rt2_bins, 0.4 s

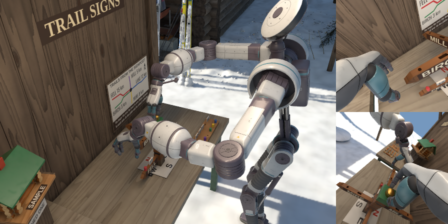R 601 303 364, 0 2 -100, 0 100 2, 19, tips 18 30 153, 27 83 155, 9 55 87. L 628 563 285, 0 1 -100, -100 -1 0, 74, tips 21 -11 153, 30 -105 154, 6 -105 155. Base. Camera -111 1559 1347, 38 -74 -56, -90 -43 -3

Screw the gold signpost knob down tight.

0 128 128 128 128 128 128 255 124 139 127 134 117 127 128 128 128 128 128 128 128 128 128 96 128 128 128 128 128 128 128 128 128 128 128 128
